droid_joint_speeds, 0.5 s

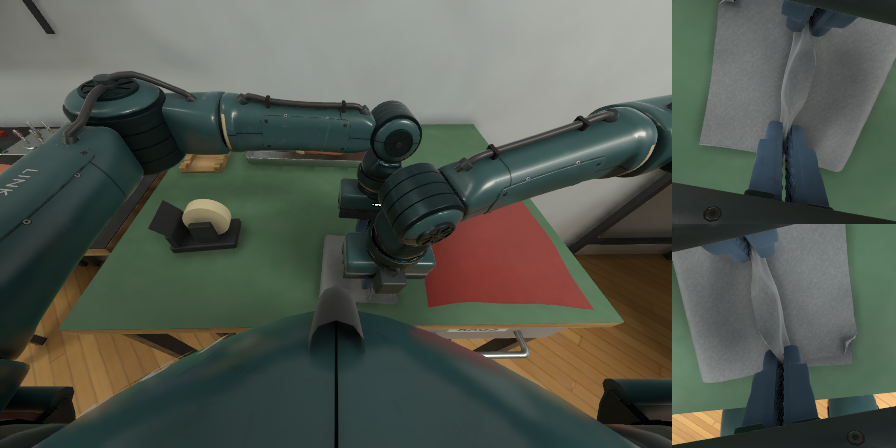R joints 98 30 -100 136 82 -77 105, 291 -56 861, 12 10 -99, 4 -99 -10, 3. L joints 93 3 -95 90 98 -91 -92, 376 -51 861, -10 10 -99, -1 99 10, 5. Torso joints 305. Base. Head 0 50. Camera 106 0 1229, 64 0 -77, 0 -100 0

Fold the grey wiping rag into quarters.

[-0.04, 0.20, -0.05, 0.08, -0.06, 0.05, -0.13, 1.00, -0.04, -0.11, -0.03, -0.11, -0.03, 0.00, 0.00, 0.95, 0.000, 0.000, 0.000, 0.000, 0.00, 0.00]
